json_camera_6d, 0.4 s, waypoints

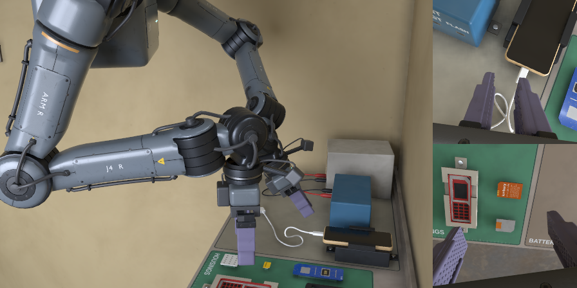R 50 175 867, 3 95 32, 1 32 -95, 94. L 219 156 1184, 57 79 24, -3 31 -95, 26. Base. Camera 623, -3 -95 -31
{"right": {"position": [0.050, 0.175, 0.867], "rotation": [0.999, -0.034, -0.004, 0.007, 0.321, -0.947], "gripper": 0.094}, "left": {"position": [0.219, 0.156, 1.184], "rotation": [0.824, -0.530, -0.201, -0.032, 0.311, -0.950], "gripper": 0.026}, "base": [0.000, 0.000, 0.000]}

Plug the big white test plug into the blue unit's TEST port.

{"right": {"position": [0.050, 0.175, 0.867], "rotation": [0.999, -0.034, -0.004, 0.007, 0.320, -0.947], "gripper": 0.094}, "left": {"position": [0.194, 0.144, 1.228], "rotation": [0.747, -0.647, 0.154, 0.414, 0.272, -0.869], "gripper": 0.032}, "base": [0.000, 0.000, 0.000]}
